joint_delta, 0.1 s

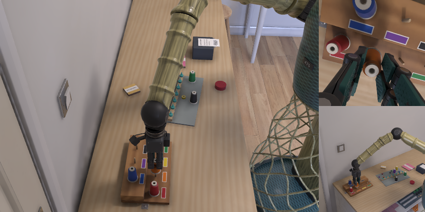R joints 112 -1 39 76 -47 -53 72, 832 98 106, 0 0 -100, -36 -93 1, 26. Torso joints 693. Base. Camera 1066 863 1080, -23 -71 -67, -95 31 0

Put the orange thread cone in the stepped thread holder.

R499499499501500502501495 B500500500
